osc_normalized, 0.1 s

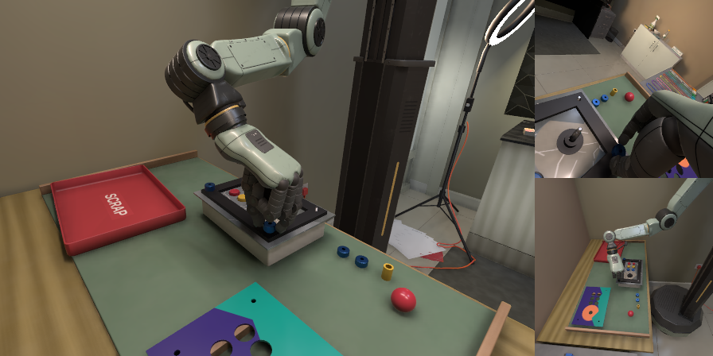R 398 453 896, 0 0 -100, -73 69 0, 10, tips 20 35 149, 21 75 150, 8 54 75, -14 51 68. Base. Camera 526 860 1166, -26 -87 -41, -96 27 3

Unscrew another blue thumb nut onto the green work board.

[0.001, -0.002, 0.005, -0.003, 0.001, -0.238, 0.79, -0.001, -0.014, -0.001, 0.000, 0.007, 0.000, 0.000, 0.000, 0.000, 0.000, 0.000, 0.000, 0.000, 0.000, 0.000]
